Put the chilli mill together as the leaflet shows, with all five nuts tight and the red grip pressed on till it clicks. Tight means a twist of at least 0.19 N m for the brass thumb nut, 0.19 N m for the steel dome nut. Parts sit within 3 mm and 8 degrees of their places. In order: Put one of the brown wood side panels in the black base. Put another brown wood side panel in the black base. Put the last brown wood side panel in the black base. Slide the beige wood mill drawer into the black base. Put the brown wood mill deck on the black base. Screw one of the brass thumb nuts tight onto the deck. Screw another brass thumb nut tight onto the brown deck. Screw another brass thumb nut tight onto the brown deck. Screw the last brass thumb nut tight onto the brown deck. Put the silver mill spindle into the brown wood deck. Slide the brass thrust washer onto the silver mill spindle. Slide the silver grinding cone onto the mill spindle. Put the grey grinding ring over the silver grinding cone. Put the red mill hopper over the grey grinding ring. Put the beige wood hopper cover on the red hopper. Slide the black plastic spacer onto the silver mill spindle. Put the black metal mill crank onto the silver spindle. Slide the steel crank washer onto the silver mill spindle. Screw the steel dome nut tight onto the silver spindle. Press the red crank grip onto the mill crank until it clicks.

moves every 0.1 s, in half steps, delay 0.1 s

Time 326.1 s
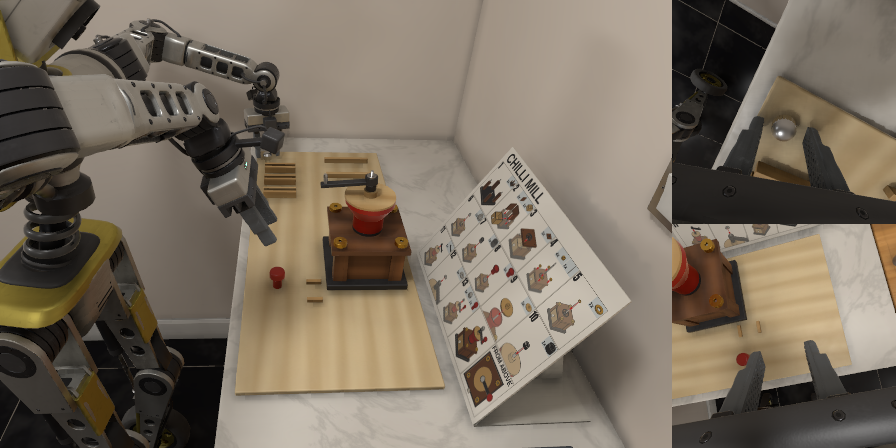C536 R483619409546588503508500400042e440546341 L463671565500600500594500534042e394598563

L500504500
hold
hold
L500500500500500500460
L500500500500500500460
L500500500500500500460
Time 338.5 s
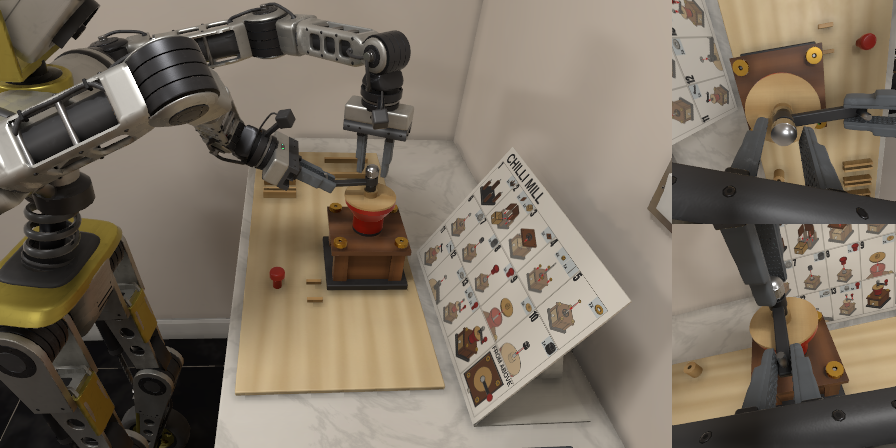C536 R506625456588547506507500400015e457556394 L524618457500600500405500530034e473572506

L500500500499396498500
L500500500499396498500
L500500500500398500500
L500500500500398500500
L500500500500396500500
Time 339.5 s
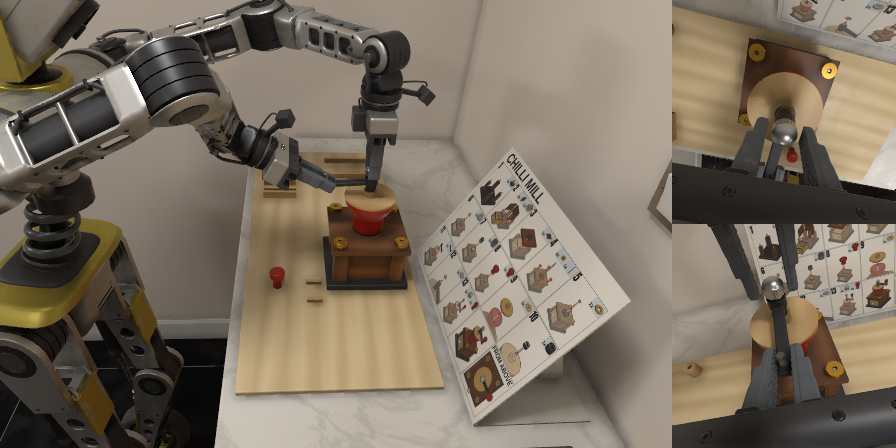C536 R506625456588547506507500400015e457556394 L524618457500600500518500402034e472568506

L500500500499396498500
L500500500500396500500
L500500500500398500500
L500500500500398500500
L500500500500396500500
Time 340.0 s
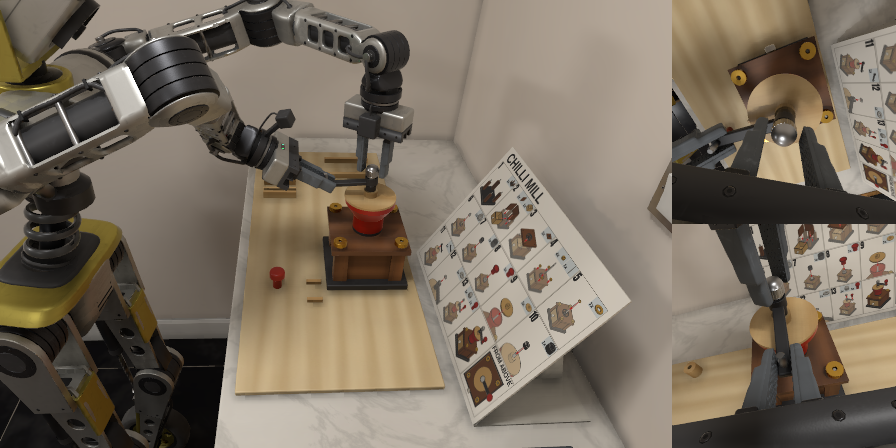C536 R506625456588547506507500400015e457556394 L524618457501600500588500452034e471566506

L500500500500396500500
L500500500498404501500
L500500500498440501500
L500500500500480500500
L500500500
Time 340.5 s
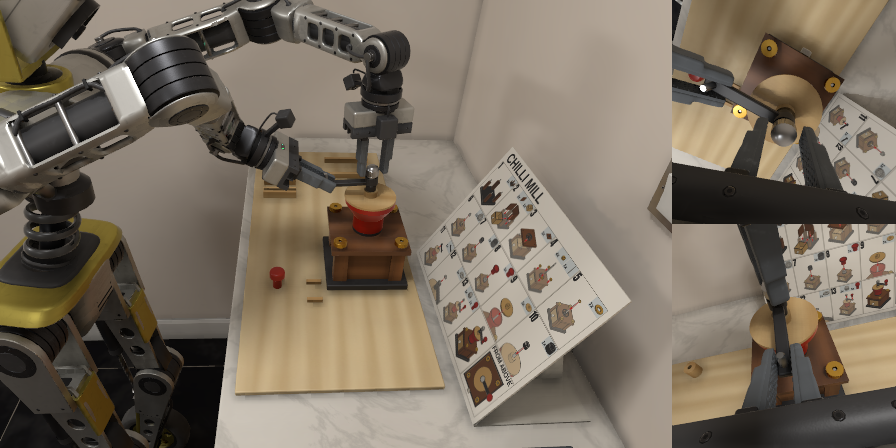C536 R506625456588547506507500400015e457556394 L524618457500600500594500535034e471564505

hold
L500500500500500500478
hold
hold
hold
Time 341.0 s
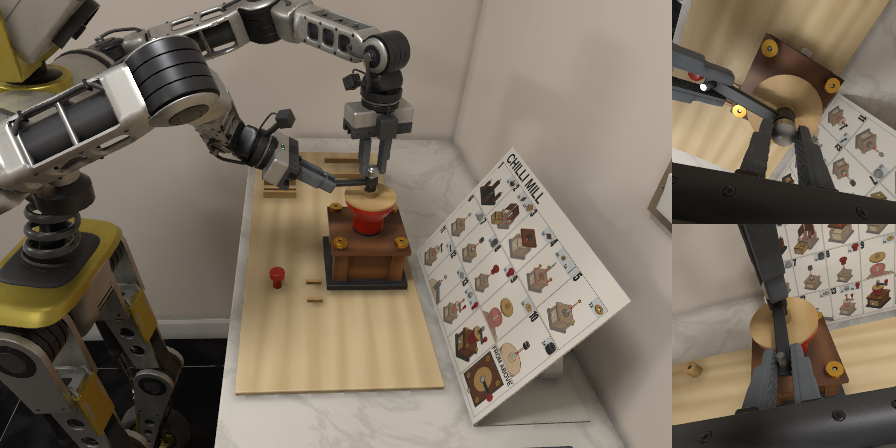C536 R506625456588547506507500400015e457556394 L524618457500600500594500535024e471564505

hold
L500504500
L500506500500508500500
L500508500500546500500
L500508500500588500500
L500506500501608502500
L500506500501612502500e502506499
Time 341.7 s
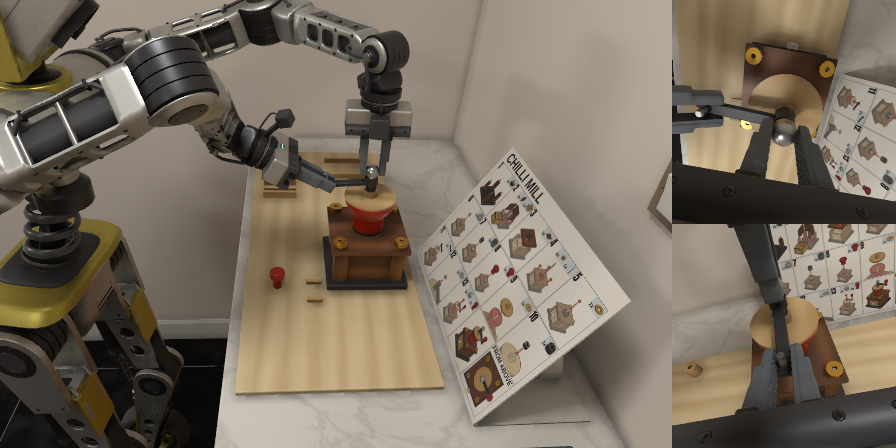C536 R506625456588547506507500400015e457556394 L524618457501600500600499491024e471565506

L500506500501612502500
L500506500500610500500
L500506500500610500500
L500506500500612500500
L500506500501612502500
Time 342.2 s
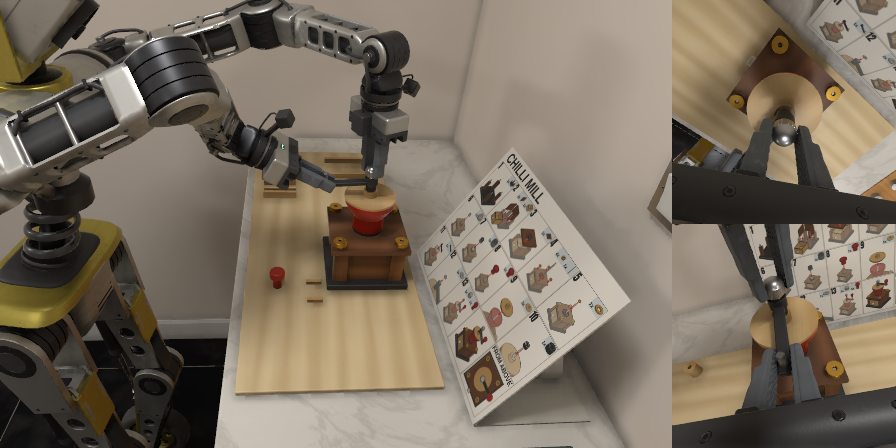C536 R506625456588547506508500400015e457556394 L524618457501600500543500410024e471567506

L500506500501612502500
L500506500500612500500
L500506500500612500500
L500506500501610502500
L500506500501610502500
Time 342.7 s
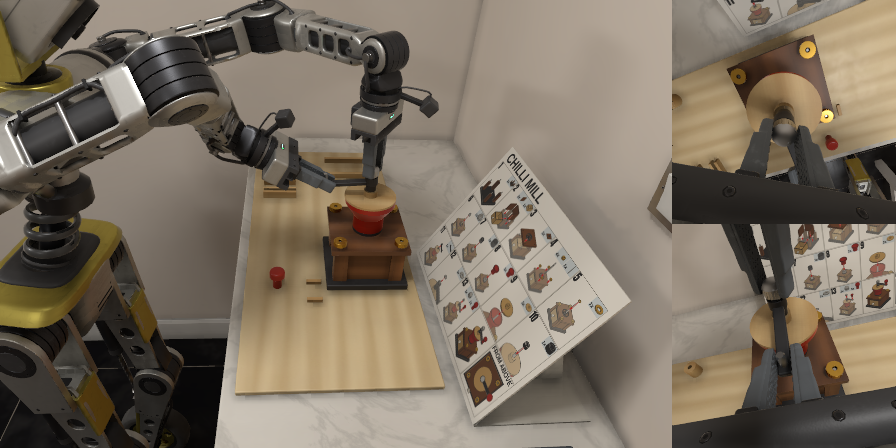C536 R506625456588547506507500400015e457556394 L524618457501600500452501412024e472570506

L500506500499612503500
L498506501499612503500
L498506501501612502500e499502503
L498506501501612502500
L500506500501612502500
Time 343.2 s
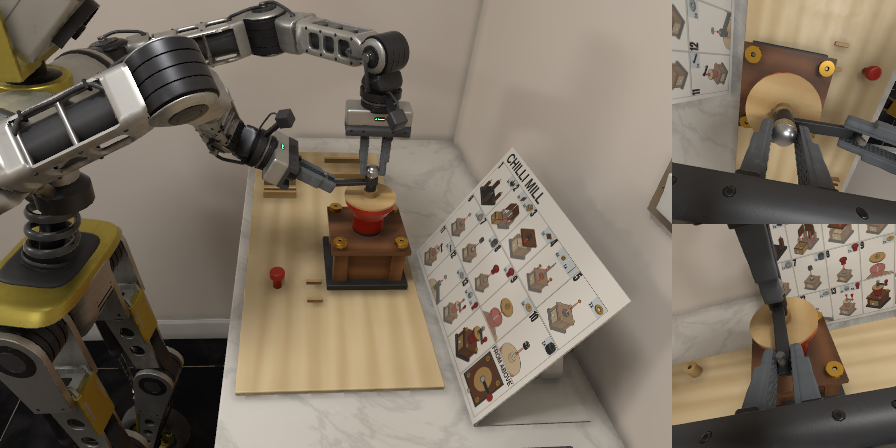C536 R506625456588547506507500400015e457556394 L524618457501600500400501508024e472571507

L500506500501610502500
L500506500501610502500
L500506500501612502500
L500506500501612502500
L500506500501612502500
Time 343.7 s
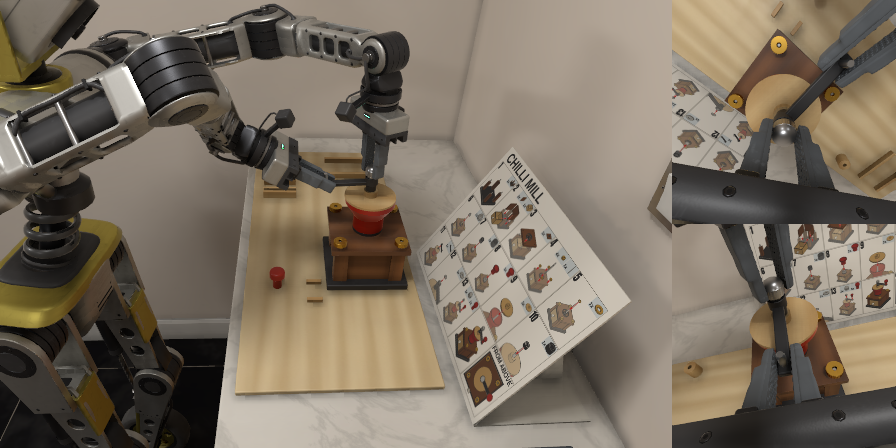C536 R506625456588547506507500400015e457556394 L524618457501600500447500585024e473573507

L500506500501612502500
L500504500501604502500
L500504500500564500500
L500504500498524501500
hold
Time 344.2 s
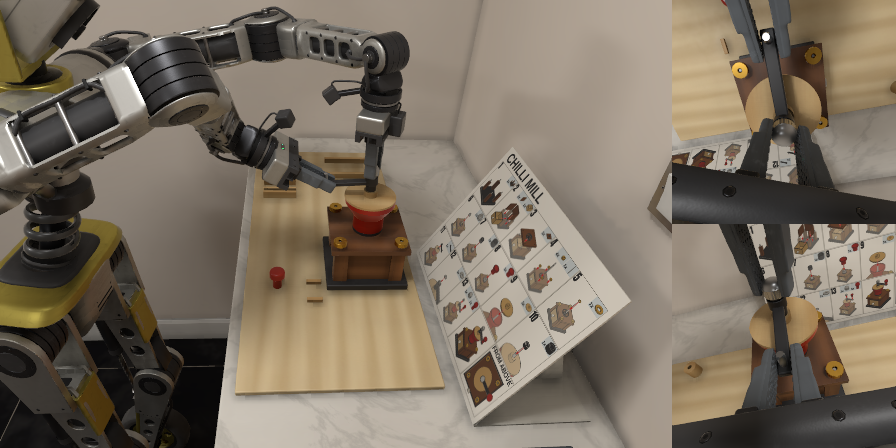C536 R506625456588547506507500400015e457556394 L524618457501600500535499594024e473574507

hold
L499504498500500500510
hold
hold
hold
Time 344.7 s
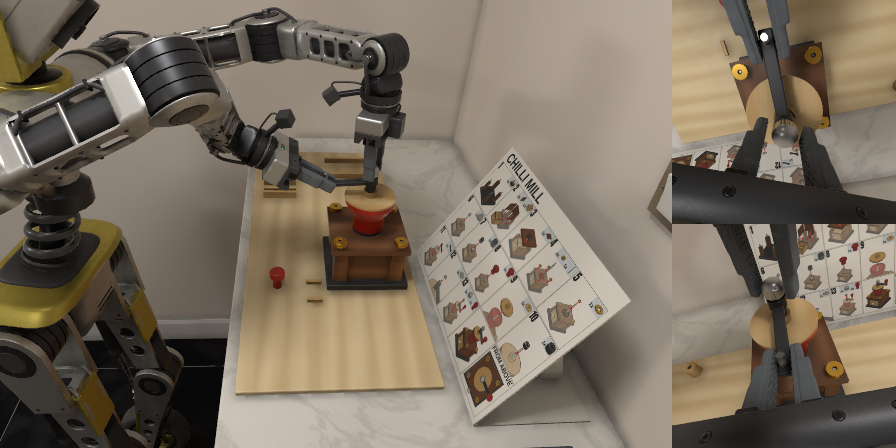C536 R506625456588547506507500400015e457556394 L524619457501600500535500593034e473575507

L501500502500492500500
L501500502500456500500
L500498500500420500500e499492498
L500498500500402500500
L499498498500398500500
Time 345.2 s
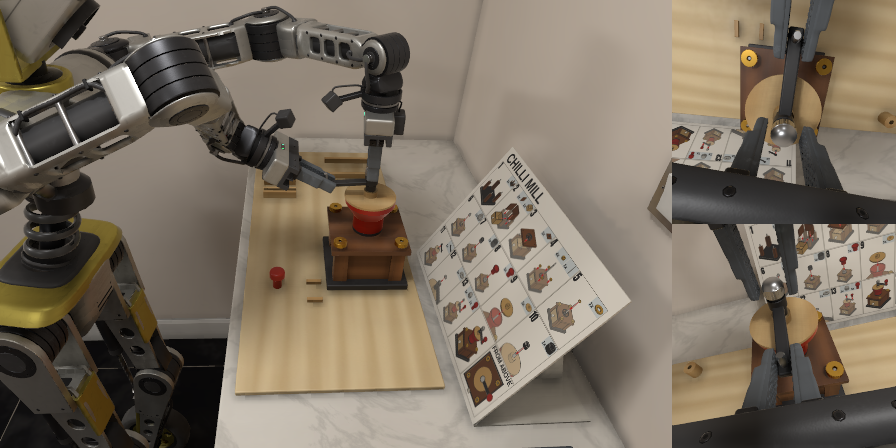C536 R506625456588547506507500400015e457556394 L524619457500600500504500600034e473574507

L500498500500398500500
L500498500500400500500
L500498500499400498500
L500500500499398498500e497492503
L498500501498398501500
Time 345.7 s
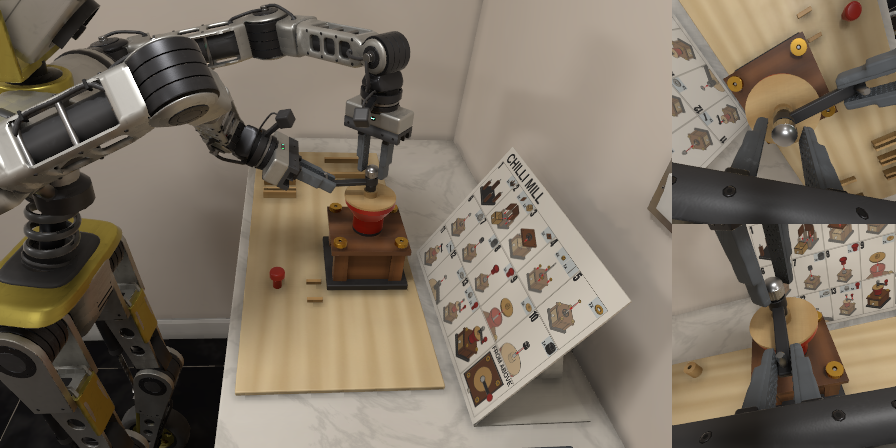C536 R506625456588547506507500400015e457556394 L524618457500600501415500553034e473573506

L500500500498400501500
L500500500500400500500
L500500500500398500500
L500500500500398500500
L500500500500398500500e497488499
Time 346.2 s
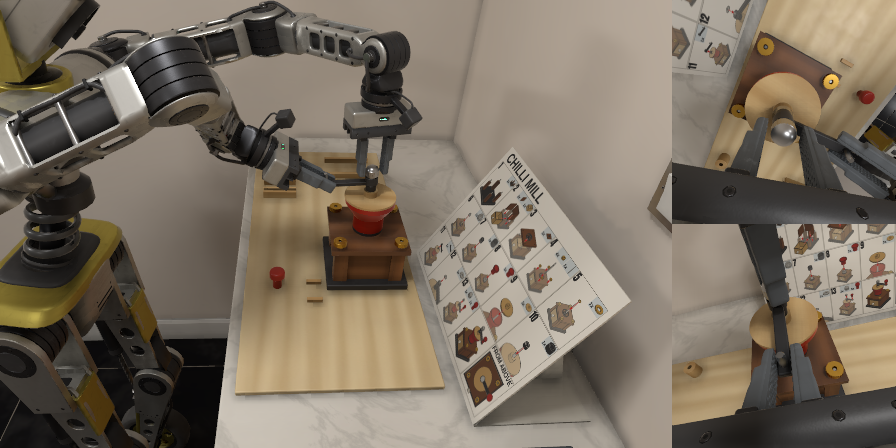C536 R506625456588547506507500400015e457556394 L524618457500600500408500460034e472571507

L500500500500398500500
L500500500500400500500
L500500500502400499500
L500500500502398499500
L499500498499398498500
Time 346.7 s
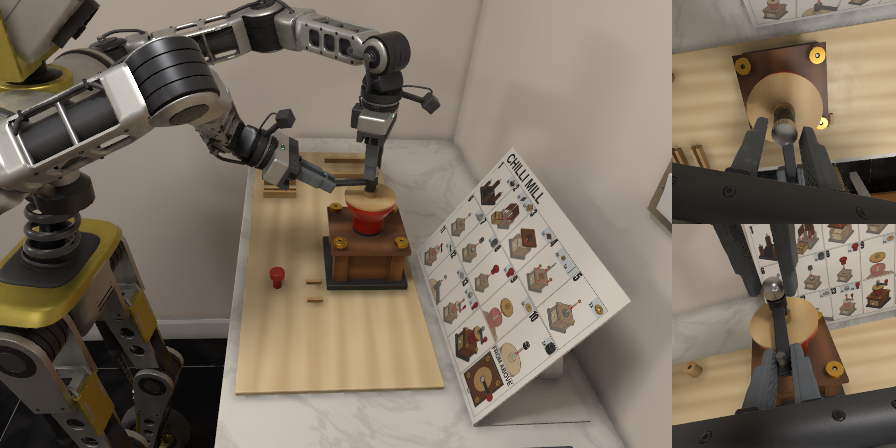C536 R506625456588547506507500400015e457556394 L524618457500600500471500404034e472569506

L500500500499398498500
L500500500500400500500
L500500500500400500500
L500500500500398500500e497486497
L500500500500398500500
